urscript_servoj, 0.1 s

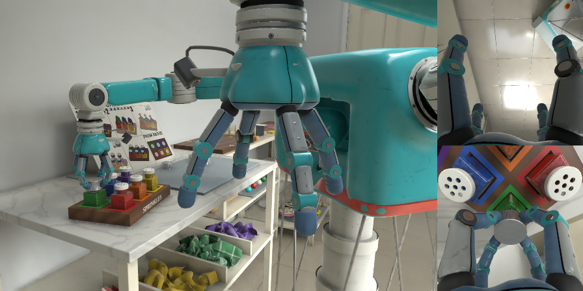R joints 83 38 -74 58 90 -86 -23, 598 -219 88, 0 -1 -100, 51 86 -1, 35, tips 0 -24 121, 24 0 121, 0 24 122, -24 0 122. L joints 59 79 -29 113 -80 111 -41, 394 372 239, 0 0 -100, 0 -100 0, 126, tips 0 73 123, 73 0 123, 0 -73 123, -73 0 123. Torso joints 404. Base. Camera 515 646 335, -27 -95 -18, -96 27 1
servoj([1.4515, 0.6584, -1.2962, 1.0152, 1.5626, -1.5011, -0.3945]) # right
rq_move(185) # right
set_thumb([0.000, -0.024, 0.121]) # right
set_index([0.024, 0.000, 0.121]) # right
set_middle([0.000, 0.024, 0.122]) # right
set_ring([-0.024, 0.000, 0.122]) # right
servoj([1.0230, 1.3762, -0.5062, 1.9734, -1.3918, 1.9457, -0.7145]) # left
rq_move(0) # left
set_thumb([0.000, 0.073, 0.123]) # left
set_index([0.073, 0.000, 0.123]) # left
set_middle([0.000, -0.073, 0.123]) # left
set_ring([-0.073, 0.000, 0.123]) # left
set_torso([0.404])
set_base([0.000, 0.000, 0.0000])

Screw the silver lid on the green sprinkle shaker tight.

servoj([1.4485, 0.6578, -1.2932, 1.0118, 1.5610, -1.5023, 0.0859]) # right
rq_move(215) # right
set_thumb([0.000, -0.004, 0.110]) # right
set_index([-0.008, 0.000, 0.102]) # right
set_middle([0.000, -0.008, 0.102]) # right
set_ring([0.008, 0.000, 0.101]) # right
servoj([1.0212, 1.3765, -0.5064, 1.9735, -1.3931, 1.9441, -0.7154]) # left
set_base([0.000, 0.000, -0.0002])
